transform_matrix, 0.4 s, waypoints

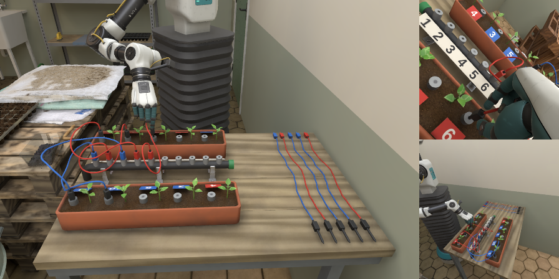R 393 -431 130, -1 -3 -100, 95 -30 0, 7, tips 15 31 124, 15 63 126, 6 44 74, -10 40 67, -22 39 59. Base. Camera 1177 -743 586, -69 49 -53, 57 82 1
matrix: 0.300 0.954 -0.012 0.393 0.954 -0.300 -0.028 -0.431 -0.031 -0.003 -1.000 0.130; gripper: 0.007; thumb: 0.015 0.031 0.124; index: 0.015 0.063 0.126; middle: 0.006 0.044 0.074; ring: -0.010 0.040 0.067; little: -0.022 0.039 0.059
base: 0.000 0.000 0.000

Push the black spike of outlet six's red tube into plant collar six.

matrix: 0.301 0.954 -0.001 0.394 0.954 -0.301 0.004 -0.430 0.004 -0.002 -1.000 0.131; gripper: 0.008; thumb: 0.015 0.031 0.125; middle: 0.006 0.044 0.075; ring: -0.010 0.040 0.066; little: -0.021 0.039 0.059
